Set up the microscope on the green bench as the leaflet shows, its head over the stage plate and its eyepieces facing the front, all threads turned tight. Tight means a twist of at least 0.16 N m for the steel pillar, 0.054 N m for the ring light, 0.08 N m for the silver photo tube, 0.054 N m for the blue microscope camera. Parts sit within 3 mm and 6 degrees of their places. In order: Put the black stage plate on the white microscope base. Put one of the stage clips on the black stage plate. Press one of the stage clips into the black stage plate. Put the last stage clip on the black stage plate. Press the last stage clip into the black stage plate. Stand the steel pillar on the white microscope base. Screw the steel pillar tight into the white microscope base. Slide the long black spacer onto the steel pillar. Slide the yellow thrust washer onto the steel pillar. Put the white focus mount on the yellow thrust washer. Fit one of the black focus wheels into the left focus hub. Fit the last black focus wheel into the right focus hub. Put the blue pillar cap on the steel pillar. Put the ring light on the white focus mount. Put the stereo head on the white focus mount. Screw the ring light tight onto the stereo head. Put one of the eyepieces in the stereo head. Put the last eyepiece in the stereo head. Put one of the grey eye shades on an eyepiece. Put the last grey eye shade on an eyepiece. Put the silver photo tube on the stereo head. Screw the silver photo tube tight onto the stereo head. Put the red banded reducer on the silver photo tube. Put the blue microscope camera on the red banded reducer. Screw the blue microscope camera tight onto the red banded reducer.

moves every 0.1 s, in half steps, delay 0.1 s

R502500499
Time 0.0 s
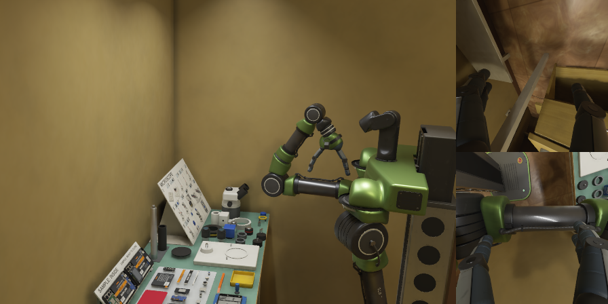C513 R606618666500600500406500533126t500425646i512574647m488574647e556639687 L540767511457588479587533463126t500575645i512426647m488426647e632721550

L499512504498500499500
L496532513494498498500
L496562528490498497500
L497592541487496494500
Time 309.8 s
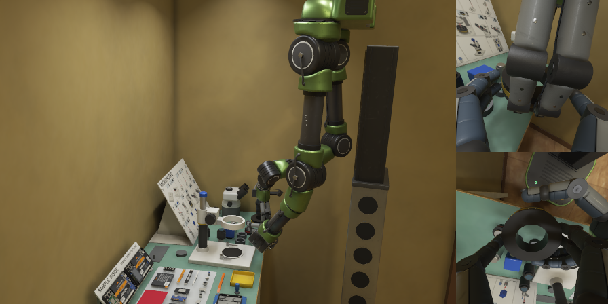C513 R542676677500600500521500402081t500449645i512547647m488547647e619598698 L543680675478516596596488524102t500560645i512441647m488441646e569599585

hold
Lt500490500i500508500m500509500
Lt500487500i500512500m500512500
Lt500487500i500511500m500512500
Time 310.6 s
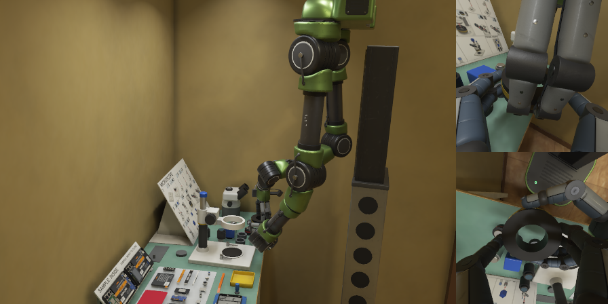C513 R542676677500600500521500402081t500449645i512547647m488547647e619598698 L543680675478516596596488524081t500550645i512448647m488455646e569599585

Li500513500
Lt500481499i500518500m500509500
hold
Lt500483499
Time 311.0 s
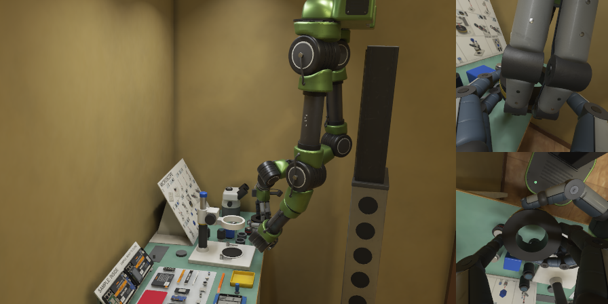C513 R542676677500600500521500402081t500449645i512547647m488547647e619598697 L543680675479516596597488523075t500548645i512447646m488464646e569599584

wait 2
Rt500509500i500492500m500492500 Lt500483499i500520500
Rt500499500i500500501m500500501
Rt500499500i500502500m500502500
Rt500497500i500502500m500502500
Rt500497500i500503500m500503500
Rt500493500i500507500m500508500
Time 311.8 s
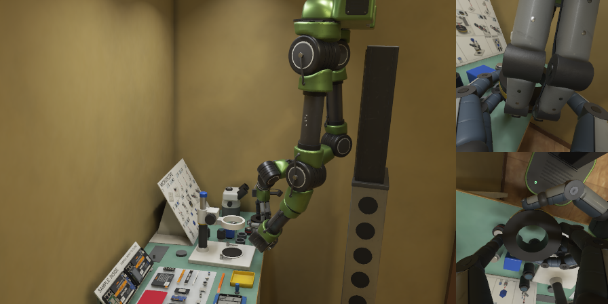C513 R542676677500600500521500402088t500446645i512550647m488551647e620598698 L543680675478516596596488524074t500547645i512447647m488465647e569599585

Rt500495500m500509499
Rt500497500m500505499
hold
Ri500501499
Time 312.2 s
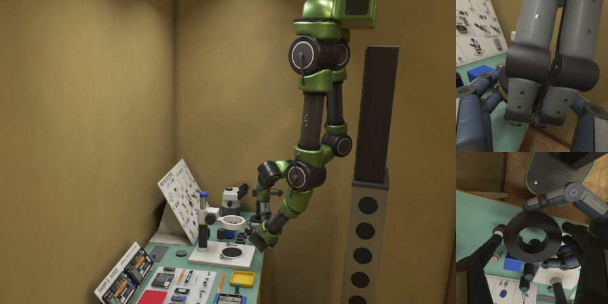C513 R542676677500600500521500402099t500441645i512556647m488558646e620598698 L543680675478516596596488524074t500547645i512446647m488465647e569599585

R501488498 L498508493500498500500
R501468498 L492524483
R499446504499500502500i500501500 L477526456499494504500
R494432513499500504500 L456512421498488506500
R481432538499504510500 L436498392498484506500
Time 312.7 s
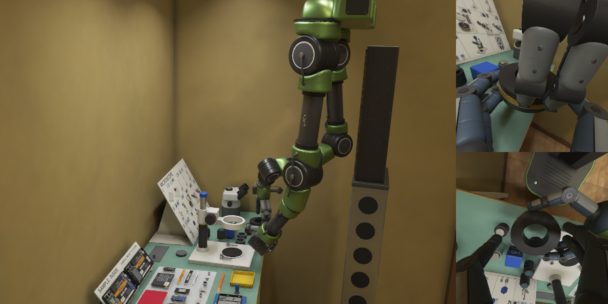C513 R542671677500600500521500402099t500441645i512557646m488558646e621597698 L540683671476516596596489525074t500547645i512446647m488465647e567599586

R465442569497508516500 L421492379497484503500
R450454600497514524500 L409494382496484501500
R437464623495516530500 L398498391494488498500
R431472636496518534500 L400502406493490496500
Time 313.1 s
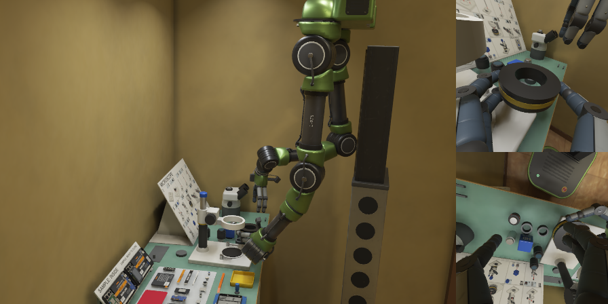C513 R535661689490599498516500401099t500441645i512558646m488558646e627596695 L527682652468517593594491534074t500547645i512446647m488465647e569599584

R430478642496518534500 L413504427493494494500
R431482644498518537500 L439504451
R434486647498518537500 L466502473497498497500i500522499
R440490649498518535500
